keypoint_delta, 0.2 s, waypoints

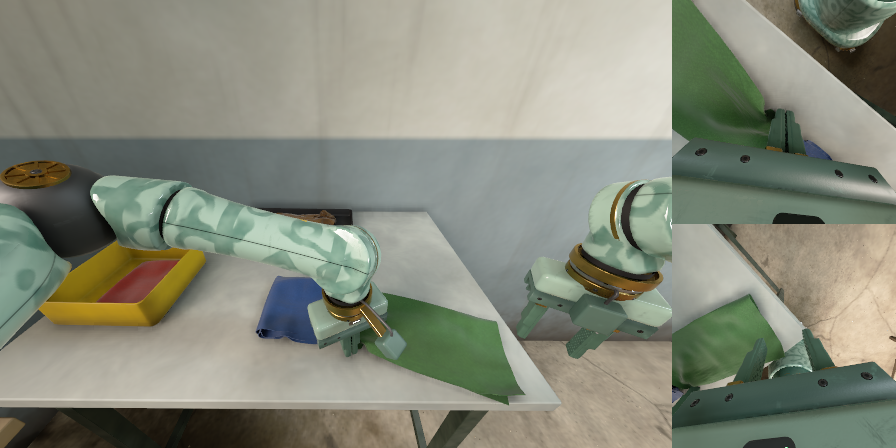R 319 321 197, 0 100 1, 87 0 -50, 51. L 24 387 221, 6 100 3, -93 7 -37, 1. Base. Head 0 32. Camera 1242, 0 52 85, 100 0 0

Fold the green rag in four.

R500500500 L498494503496501497504500500 B500500500 E499500
